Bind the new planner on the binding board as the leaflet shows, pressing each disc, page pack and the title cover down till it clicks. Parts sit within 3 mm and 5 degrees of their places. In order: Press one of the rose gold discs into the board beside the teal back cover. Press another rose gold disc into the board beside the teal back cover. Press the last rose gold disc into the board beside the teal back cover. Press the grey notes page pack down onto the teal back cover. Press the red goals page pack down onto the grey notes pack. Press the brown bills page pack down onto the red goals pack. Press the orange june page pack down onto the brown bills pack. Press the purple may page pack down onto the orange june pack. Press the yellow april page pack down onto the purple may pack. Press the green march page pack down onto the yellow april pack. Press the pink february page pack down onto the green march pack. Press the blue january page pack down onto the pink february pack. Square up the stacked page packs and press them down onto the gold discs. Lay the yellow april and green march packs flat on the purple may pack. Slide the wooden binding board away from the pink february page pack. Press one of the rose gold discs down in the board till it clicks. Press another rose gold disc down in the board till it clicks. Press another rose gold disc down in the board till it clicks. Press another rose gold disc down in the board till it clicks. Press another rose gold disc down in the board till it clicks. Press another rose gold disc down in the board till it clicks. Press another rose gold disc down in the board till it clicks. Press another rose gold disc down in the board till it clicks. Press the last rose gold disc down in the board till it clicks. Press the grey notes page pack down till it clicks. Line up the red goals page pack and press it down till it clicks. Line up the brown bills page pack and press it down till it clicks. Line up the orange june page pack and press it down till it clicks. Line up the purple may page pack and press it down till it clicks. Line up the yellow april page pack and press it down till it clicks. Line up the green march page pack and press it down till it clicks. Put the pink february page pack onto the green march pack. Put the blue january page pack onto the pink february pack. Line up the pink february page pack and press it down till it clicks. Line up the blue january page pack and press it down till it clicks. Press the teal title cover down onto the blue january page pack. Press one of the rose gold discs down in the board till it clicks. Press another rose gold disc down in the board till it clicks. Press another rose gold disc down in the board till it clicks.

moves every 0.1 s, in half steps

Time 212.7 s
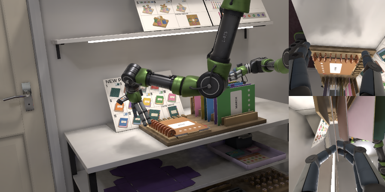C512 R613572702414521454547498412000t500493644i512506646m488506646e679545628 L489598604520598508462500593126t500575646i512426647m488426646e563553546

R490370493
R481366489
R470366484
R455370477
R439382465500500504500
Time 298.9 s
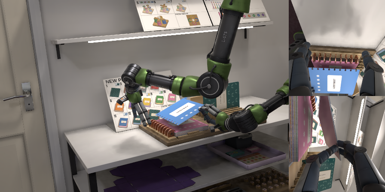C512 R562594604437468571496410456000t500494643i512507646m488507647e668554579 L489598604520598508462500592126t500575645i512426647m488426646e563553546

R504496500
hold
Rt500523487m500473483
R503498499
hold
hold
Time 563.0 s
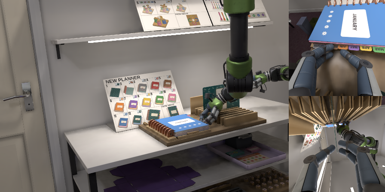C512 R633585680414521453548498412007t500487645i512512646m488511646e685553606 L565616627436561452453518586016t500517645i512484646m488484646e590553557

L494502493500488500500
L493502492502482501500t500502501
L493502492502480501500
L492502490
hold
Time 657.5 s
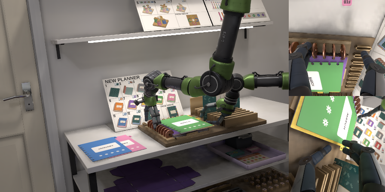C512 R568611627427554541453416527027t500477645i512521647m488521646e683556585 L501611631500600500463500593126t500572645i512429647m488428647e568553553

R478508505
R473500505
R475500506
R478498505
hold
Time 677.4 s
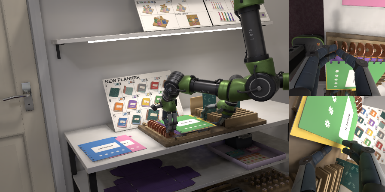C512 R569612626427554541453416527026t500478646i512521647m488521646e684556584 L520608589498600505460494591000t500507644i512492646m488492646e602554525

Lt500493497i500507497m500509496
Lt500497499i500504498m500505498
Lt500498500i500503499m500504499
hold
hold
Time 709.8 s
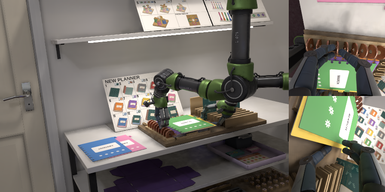C512 R569612626427555541453416527026t500478646i512521647m488521646e684556584 L513609606502600496460504592008t500513645i512488646m488488647e585556536

hold
Lt500501501
hold
Rt500499499
hold
Lt500502501m500499500
hold
Lt500503501
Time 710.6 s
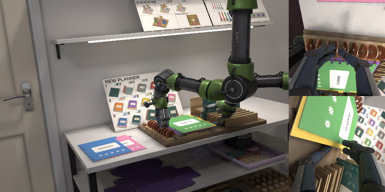C512 R569612626427555541453416527027t500477645i512521647m488521646e684556584 L513609606501600497460504592007t500512645i512488646m488488646e585556536

Rt500500501 Lt500497501i500504500m500503501
L501502498t500496500
L501504498t500495500i500505500m500504500
Lt500499500i500501500m500501500
L503504497t500495497i500503498m500504498
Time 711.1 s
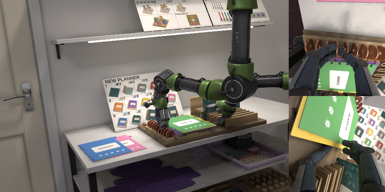C512 R569612626427555541453416527026t500478646i512521647m488521646e684556584 L513610606501600497460504592003t500510646i512490647m488490647e585556536

Lt500491496i500506497m500507497
Lt500489494i500508496m500508496
Lt500490495
hold
hold
L503498499
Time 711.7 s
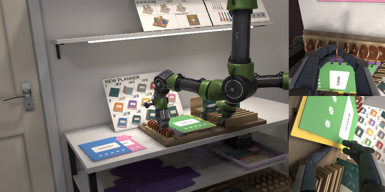C512 R569612626427555541453416527026t500478646i512521647m488521646e684556584 L513610606502600496460504592000t500509645i512491646m488492646e585556536

L503496499
L503494499
L503490499
L503490499
L503490499
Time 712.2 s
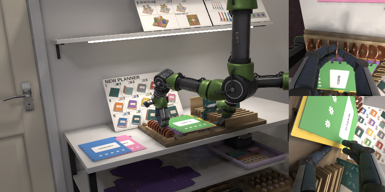C512 R569612626427555541453416527026t500478646i512521647m488521646e684556584 L513609606502600496460504592000t500509645i512491646m488491646e585556536

hold
hold
hold
L503502499t500488495i500510496m500510496
L503504499t500479489i500517492m500517492
L503506499t500473483i500522488m500523488
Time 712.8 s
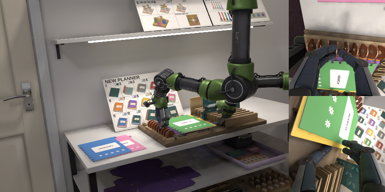C512 R569612626427555541453416527026t500478646i512521647m488521646e684556584 L513609606502600496460504592000t500508644i512491646m488491646e585556536

L503506499t500473483i500523488
L503506499
L503506499t500474484
L503506499
L503512499
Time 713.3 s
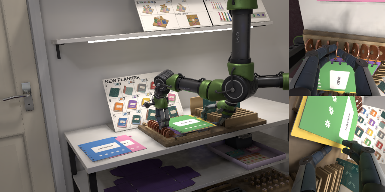C512 R569612626427555541453416527026t500478646i512521647m488521646e684556584 L513610606501600496460504592000t500507644i512492646m488492646e585556536

L503516497
L504520495
L504520495
Rt500499499
hold
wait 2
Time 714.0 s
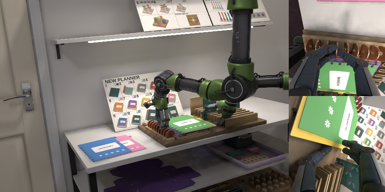C512 R569612626427554541453416527027t500477645i512521647m488521646e683556584 L513610606501600496460504592000t500507644i512492645m488492646e584556536

Rt500498501
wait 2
L504514495
L503508497
L503504497
Rt500501500 L503500497
L503496497
L503494497
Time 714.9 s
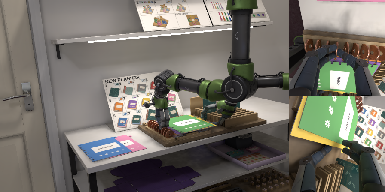C512 R569612626427555541453416527026t500478645i512521647m488521646e684556584 L513610606502600496460504592000t500507644i512492646m488492646e585556536

L503492499502500501500
L503490499
hold
hold
hold
Rt500499500 L501502498
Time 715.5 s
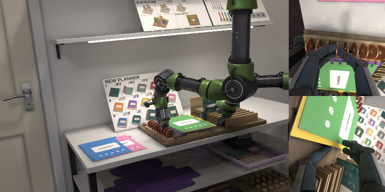C512 R569612626427555541453416527026t500478645i512521647m488521646e684556584 L513609606502600496460504592000t500507644i512492646m488492646e585556536

L501506498
hold
L503502499
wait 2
Lt500486493i500512495m500512495
Lt500501500i500501500m500501500
Lt500502500i500499500m500499500
Li500498500m500498500
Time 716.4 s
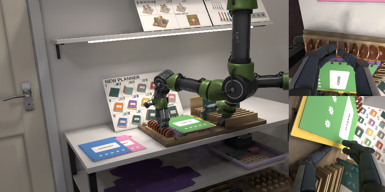C512 R569612626427555541453416527027t500477645i512521647m488521646e684556584 L513610606501600496460504592002t500510645i512491646m488491646e585556536

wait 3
L503500499
L503498499m500499500
L503494499
L503490499m500499500
Rt500501500 L503486499
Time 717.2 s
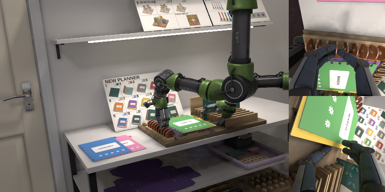C512 R569612626427555541453416527027t500477645i512521647m488521646e684556584 L513609606502600496460504592004t500510644i512489646m488489646e585556536

L502482501
L501480503
L498480510i500501500
Rt500499500 L493484519t500502500i500500501
L489490528t500503501i500499500m500499500
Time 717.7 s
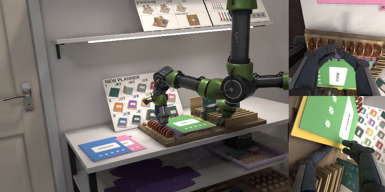C512 R569612626427555541453416527026t500479645i512521647m488521646e684556584 L513606608501600497460504592004t500510644i512489646m488489646e584556537

L488498530i500499500
L491502524t500502501
L496506514
hold
hold
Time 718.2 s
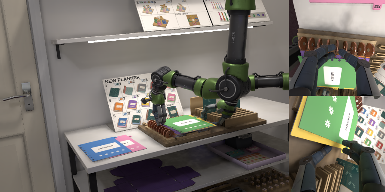C512 R569612626427555541453416527026t500478645i512521647m488521646e684556584 L510606612501600497460504592008t500513645i512488646m488488646e580556540

L503500499
Rt500499500
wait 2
L503504499
L501508498
L501510498
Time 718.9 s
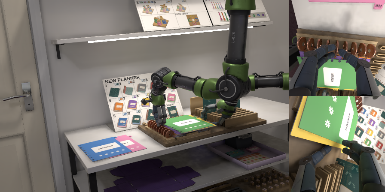C512 R569612626427555541453416527027t500477645i512521647m488521646e684556584 L510608612502600497460504592008t500513645i512488646m488488646e580556540

L501510498
L503508499
L503508497
hold
hold
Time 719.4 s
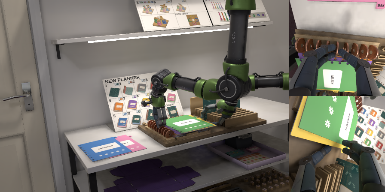C512 R569612626427555541453416527027t500477645i512521647m488521646e684556584 L510609612501600497460504592007t500512645i512488646m488488646e581556540

Rt500500501 Lt500501501m500499501
Lt500502501
hold
Rt500500499
Lm500498501
Rt500500499
Lt500496500i500504500m500504501
L503502499t500495500
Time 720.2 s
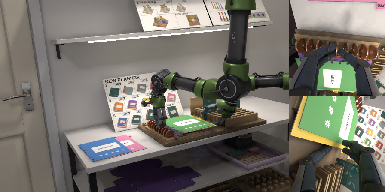C512 R569612626427555541453416527026t500478645i512521647m488521646e684556584 L510609612501600497460504592005t500511646i512490646m488490647e581556540

L503504499t500495500i500504500m500505500
Lt500499499i500501500m500502499
Lt500495497i500503498m500505497
L503504499t500491495i500506497m500507496
Lt500489495i500508496m500508496
Lt500490496i500507497m500508497
Rt500499501 Lt500491496
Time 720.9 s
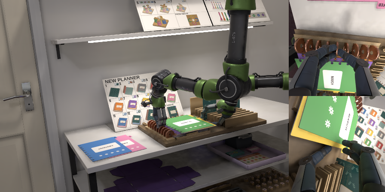C512 R569612626427555541453416527027t500477646i512521647m488521646e684556584 L510610612501600497460504592000t500509645i512491646m488492646e581556540

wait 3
L503498499
L504496500
Rt500500499 L504492500
L503490499
L502490501
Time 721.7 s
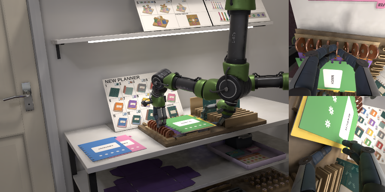C512 R569612626427555541453416527026t500478645i512521647m488521646e684556584 L511609612501600497460504592000t500509645i512491646m488491646e581556540

L503492499
L502494501
hold
hold
hold
L503500499t500488494i500510496m500511495
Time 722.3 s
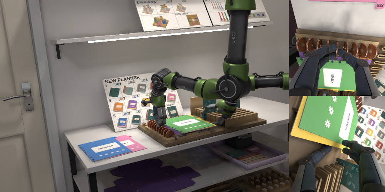C512 R569612626427555541453416527026t500478645i512521647m488521646e684556584 L511608612501600497460504592000t500509645i512491646m488491646e581556540

L503502499t500479488i500517492m500518491
Rt500500501 L503506499t500473483i500522488m500523487
L503506499m500523488
L503506499t500474484
L503506499
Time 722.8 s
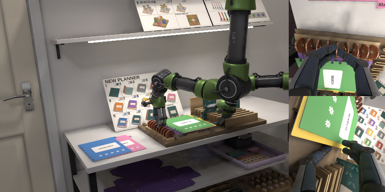C512 R569612626427555541453416527026t500478646i512521647m488521646e684556584 L511610612501600497460504592000t500508644i512492645m488492646e581556540

L503508499m500523488
Rt500499500 L503510499
L503514497
L503520497
Rt500499499
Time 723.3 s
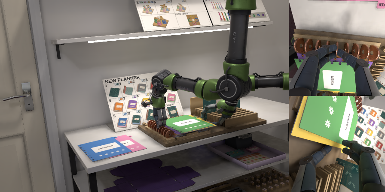C512 R569612626427554541453416527026t500478646i512521647m488521646e684556584 L511610612501600497460503592000t500508644i512492645m488492646e581556540

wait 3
L503514497
L503508497
L503502499
L503498499502500501500
L503496499
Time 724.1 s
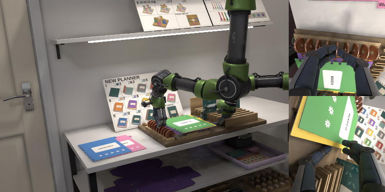C512 R569612626427555541453416527027t500477645i512521647m488521646e684556584 L511610612502600496460504591000t500508644i512492645m488492646e581556540

Rt500500501 L503492499
L503490499
hold
hold
L502494501
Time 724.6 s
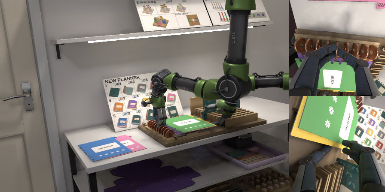C512 R569612626427555541453416527027t500477646i512521647m488521646e684556584 L511609612502600497460503591000t500508644i512492645m488492646e581556539

hold
hold
L503500499
Rt500500499 L503506499
hold
hold
